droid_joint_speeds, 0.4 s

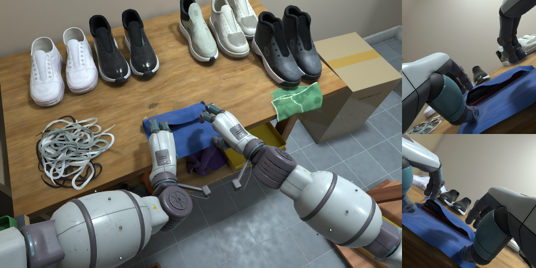R joints 6 13 -26 113 -41 -26 47, 594 -23 803, 67 13 -73, 72 13 68, 54, tips 17 15 153, 30 89 154, 6 90 154. L joints 74 46 -117 110 -50 -74 123, 622 122 799, 73 -13 -67, -66 12 -74, 40, tips 22 -29 153, 30 -89 154, 6 -89 155. Torso joints 520. Base. Camera 169 221 1495, 50 -25 -83, -43 -90 1

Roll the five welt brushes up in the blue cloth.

[-0.08, 0.01, 0.00, 0.07, -0.06, 0.01, 0.03, 0.75, 0.003, -0.004, 0.003, 0.000, 0.000, 0.000, 0.000, 0.000, 0.000, -0.01, 0.01, -0.04, 0.07, -0.03, -0.07, -0.02, 0.62, -0.001, 0.006, -0.001, 0.000, 0.000, 0.000, 0.000, 0.000, 0.000, 0.000, 0.001, 0.000, 0.000]
